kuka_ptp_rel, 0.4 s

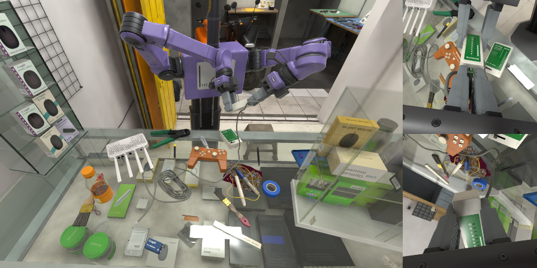R joints 144 24 69 130 -75 -83 92, 436 -16 1195, 75 4 -66, -43 79 -44, 31. L joints 117 34 80 81 0 -102 100, 486 42 1250, -28 -58 -77, -42 79 -44, 11. Torso joints 814. Base. Camera 1011 -256 1608, -73 15 -67, 20 98 -1

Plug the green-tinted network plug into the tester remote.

R: GRIP(0.3)
L: PTP_REL {A1 0.26, A2 -0.03, A3 -0.09, A4 -1.00, A5 0.81, A6 -1.21, A7 0.10}
L: GRIP(0.5)
